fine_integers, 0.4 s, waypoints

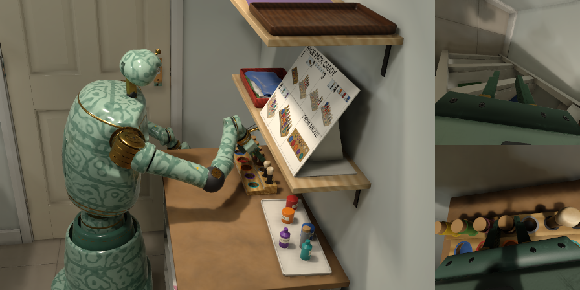R 665 1 855, 63 11 -77, 14 -99 -2, 29. L 410 333 622, 56 0 -83, 83 0 56, 35. Base. Camera 154 -1751 1896, 16 86 -48, 99 -16 4
66450,108,85505,-28832,-1907,-10461,2861,41021,33294,62234,18795,18813,5855,3501,0,0,0

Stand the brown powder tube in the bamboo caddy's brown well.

66501,97,85240,-28798,-1890,-10529,1884,41011,33287,62245,18856,18675,5841,3501,3,45,0
